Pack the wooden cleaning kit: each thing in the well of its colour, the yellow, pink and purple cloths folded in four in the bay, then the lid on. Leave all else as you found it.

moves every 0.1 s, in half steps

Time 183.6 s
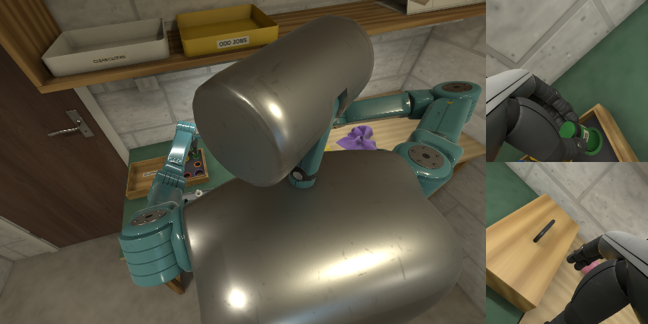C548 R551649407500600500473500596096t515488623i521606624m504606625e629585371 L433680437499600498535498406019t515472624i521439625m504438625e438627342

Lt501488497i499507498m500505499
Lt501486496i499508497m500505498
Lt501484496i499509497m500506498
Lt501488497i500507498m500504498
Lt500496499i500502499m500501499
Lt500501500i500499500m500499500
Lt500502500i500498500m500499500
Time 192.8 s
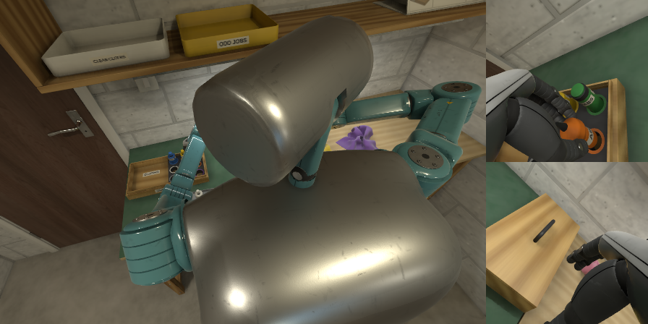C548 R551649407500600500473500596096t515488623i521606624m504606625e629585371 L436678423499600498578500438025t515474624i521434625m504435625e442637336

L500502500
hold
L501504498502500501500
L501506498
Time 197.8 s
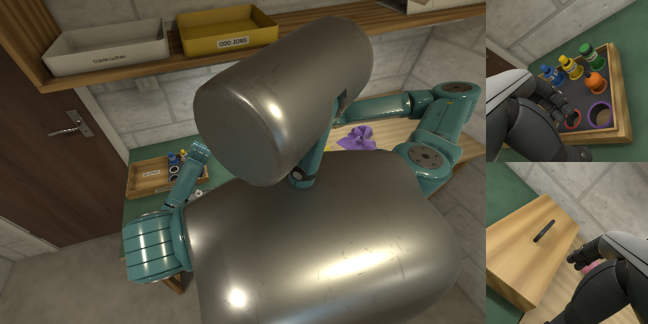C548 R551649407500600500473500596096t515488623i521606624m504606625e629585371 L441676395499600501571501429045t515483624i521423625m504423625e432649312

L516508409499510498500
L514516423499510498500e475508431
L512524439498508499500
L505530464
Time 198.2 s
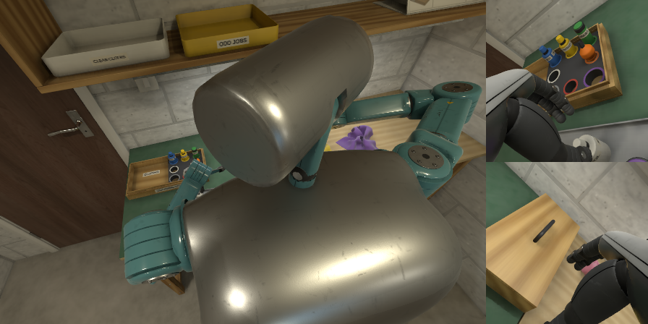C548 R551649407500600500473500596096t515488623i521606624m504606625e629585371 L444679379500600500566500425045t515483624i521423625m504423625e427651297

L501534488
L500536500
L502534501
L500526500
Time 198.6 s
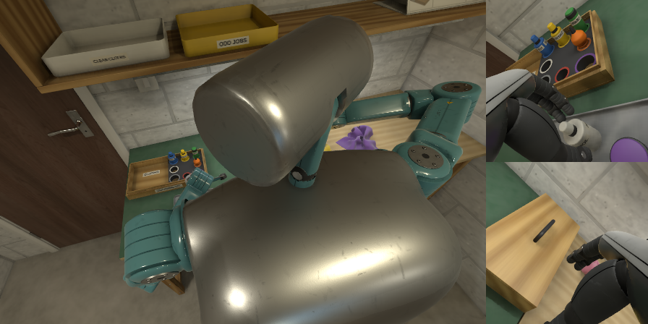C548 R551649407500600500473500596096t515488623i521606624m504606625e629585371 L444686377500600500565500424045t515483624i521423625m504423625e428652294

L500514500
L500506500
hold
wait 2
Lt500495500i500505500m500505500
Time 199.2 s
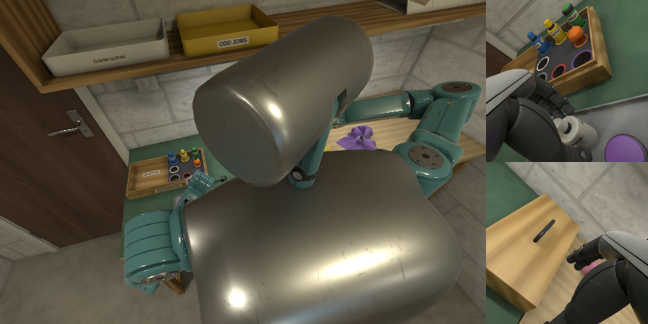C548 R551649407500600500473500596096t515488623i521606624m504606625e629585371 L444688377500600500565500424045t515483624i521423625m504423625e428653293

hold
Lt500495500i500505500m500505500
Lt500496500i500505500m500505500
Lt500496500i500505500m500505500
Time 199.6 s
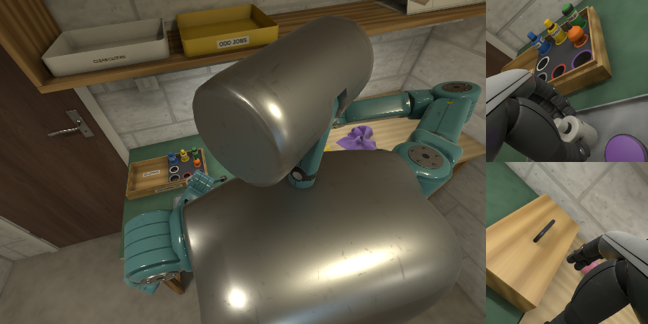C548 R551649407500600500473500596096t515488623i521606624m504606625e629585371 L444688377500600500566500424034t515478624i521429625m504429625e428653293

Li500505500m500505500
Lt500496500i500505500m500505500
Lt500499500i500505500m500505500
Lt500498500i500501500m500501500
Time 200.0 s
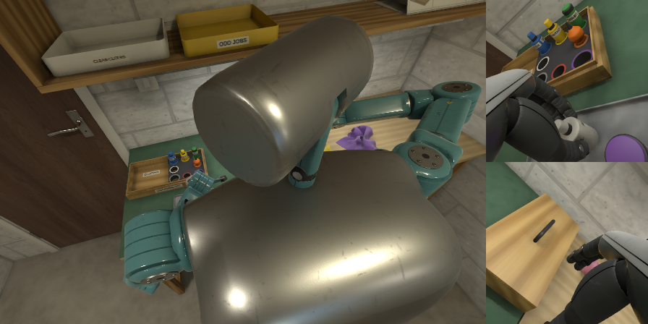C548 R551649407500600500473500596096t515488623i521606624m504606625e629585371 L444688377500600500566500424027t515477625i521434626m504434626e428653293

Lt500492498i500504499m500502499
Lt501485496i499507497m500503498
Lt501483496i499509497m500505498
Li499510497m500506498
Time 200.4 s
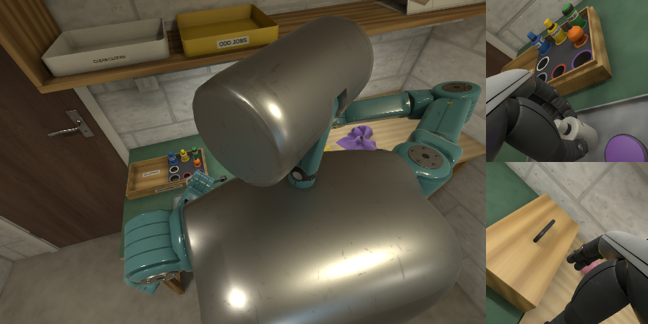C548 R551649407500600500473500596096t515488623i521606624m504606625e629585371 L444688377500600500565500424025t515474624i521434625m504434625e428653293

hold
hold
L500488500
L500476500
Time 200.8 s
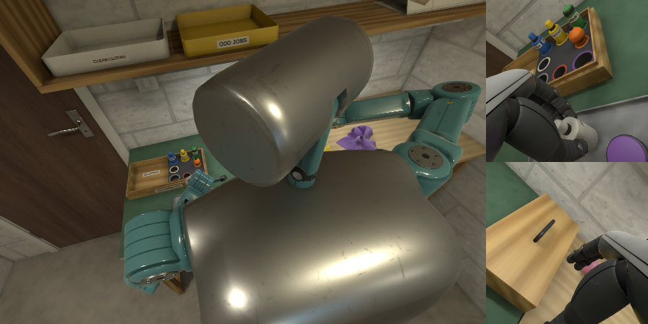C548 R551649407500600500473500596096t515488623i521606624m504606625e629585371 L444686377500600500566500424025t515474624i521434625m504434625e428653294

L500460500
L498452501
L488452513500498500500
L476460527500494500500
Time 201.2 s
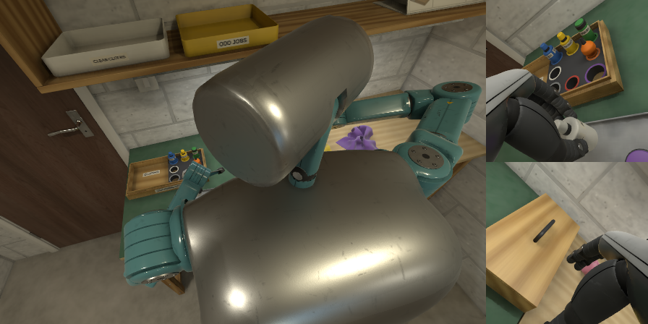C548 R551649407500600500473500596096t515488623i521606624m504606625e629585371 L443677379500600500566500425025t515474624i521434625m504434625e427652297

L461476544500488500500e493486542
L450492557501486498500
L444498562501484498500
L444500562501484498500
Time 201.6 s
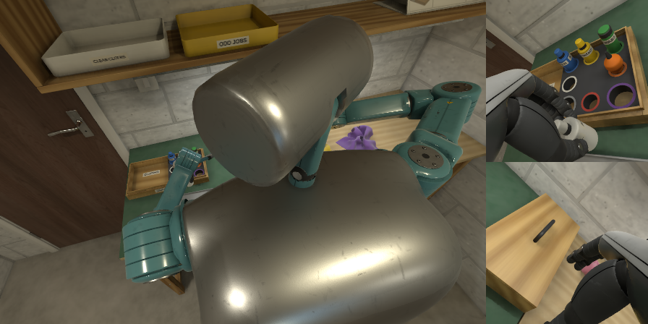C548 R551649407500600500473500596096t515488623i521606624m504606625e629585371 L432675391501600500574499433025t515474624i521434625m504434625e426648306

L442500561502484501500
L442500561502484501500
L444500564502484501500
L444498564502484501500
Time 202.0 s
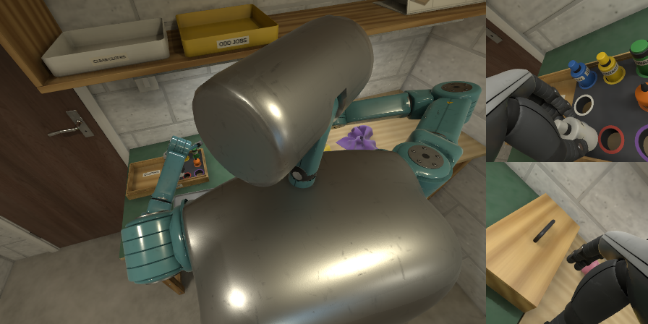C548 R551649407500600500473500596096t515488623i521606624m504606625e629585371 L419675404502600500582499442025t515474624i521434625m504434625e427644317

L442498561502484501500
L445502558502486499500
L459514545502490501500
L476524527502494501500
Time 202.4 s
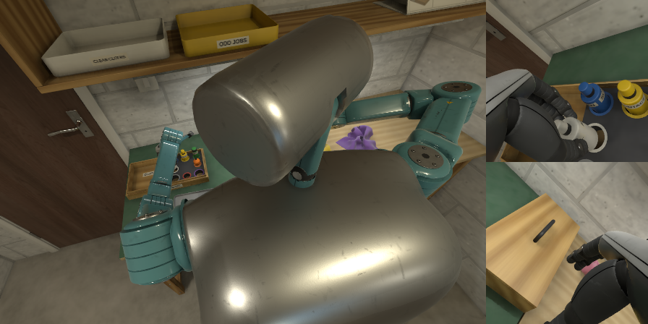C548 R551649407500600500473500596096t515488623i521606624m504606625e629585371 L409677415503600501587498450025t515474624i521434625m504434625e429637328

L489522511502496501500
L497514503
hold
hold
